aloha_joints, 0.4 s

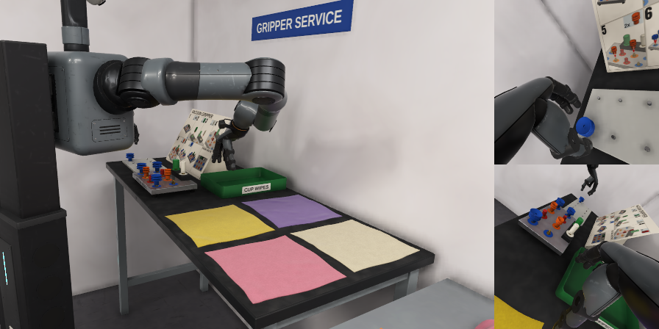R joints 66 80 -82 106 -61 39 132, 488 -136 147, -1 1 -100, 34 94 1, 96, tips 17 -13 122, 29 106 123, 6 107 125, -18 107 121. L joints 14 47 6 84 32 -69 22, 591 564 109, 0 -1 -100, -91 -42 1, 54, tips 17 -11 123, 27 -82 125, 6 -82 125, -13 -40 67. Torso joints 718. Base. Camera -471 -973 452, 77 59 -24, 62 -79 4
[0.242, 0.814, 0.106, 1.474, 0.561, -1.209, 0.381, 0.57, 0.017, -0.011, 0.123, 0.027, -0.082, 0.125, 0.006, -0.082, 0.125, -0.013, -0.040, 0.067, 1.156, 1.403, -1.440, 1.857, -1.071, 0.677, 2.302, 1.00, 0.017, -0.013, 0.122, 0.029, 0.106, 0.123, 0.006, 0.107, 0.125, -0.018, 0.107, 0.121, 0.718, 0.000, 0.000, 0.000]

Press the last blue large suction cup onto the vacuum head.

[0.286, 0.808, 0.081, 1.336, 0.568, -1.116, 0.328, 0.57, 0.017, -0.011, 0.123, 0.027, -0.082, 0.125, 0.006, -0.082, 0.125, -0.013, -0.040, 0.067, 1.156, 1.404, -1.439, 1.857, -1.070, 0.677, 2.301, 1.00, 0.017, -0.013, 0.122, 0.029, 0.106, 0.124, 0.006, 0.107, 0.125, -0.018, 0.107, 0.121, 0.718, 0.000, 0.000, 0.000]
